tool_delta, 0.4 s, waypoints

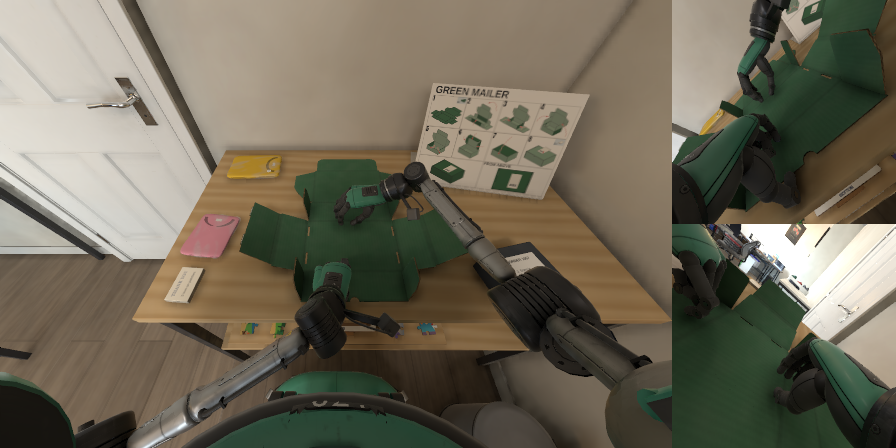R 34 496 417, -33 94 2, -95 -33 -1, 20, tips 13 30 123, 21 65 126, 4 65 125, -12 65 122, -28 67 109. L 10 516 220, 2 99 15, -14 15 -98, 33, tips 17 -13 108, 16 -78 108, 6 -44 74, -10 -40 66, -21 -39 60. Base. Head 1 45. Camera 518, 0 77 63, 100 0 0

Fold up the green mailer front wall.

R502494515500502500517t504483503i500500500m500500500r500501500l500500500 L498491485533500500496t499496499i500500500m500501500r500499500l500500500 B500500500 E499500
